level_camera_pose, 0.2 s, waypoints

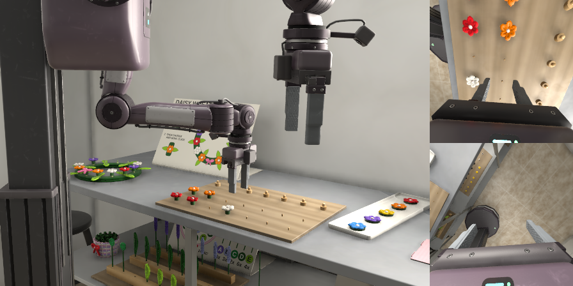R 136 107 695, -1 100 1, 8 1 -100, 110. L 73 367 1271, -1 100 1, 61 0 79, 50. Base. Camera 434, 0 18 98, 100 -1 0
R534527424499600501508501400110 L518592568499600501561500579050 B500500500

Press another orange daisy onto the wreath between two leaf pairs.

R533526425500600500509500400110 L517591569500600500561500579050 B468531501
